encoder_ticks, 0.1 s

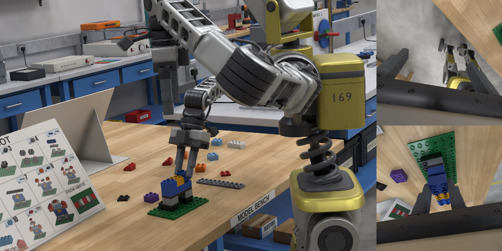R joints 64 59 -84 133 -118 64 18, 349 -128 97, 22 34 -91, -84 55 0, 30. L joints 127 69 -88 117 -59 115 -124, 310 290 380, 0 0 -100, 0 -100 0, 110. Torso joints 476. Base. Camera 144 1558 628, 10 -97 -23, -99 -9 -8
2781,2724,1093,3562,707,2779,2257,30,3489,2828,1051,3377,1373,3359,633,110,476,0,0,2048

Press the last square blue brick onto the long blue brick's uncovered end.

2778,2721,1091,3559,702,2777,2258,20,3489,2828,1050,3378,1372,3359,633,110,477,0,0,2048
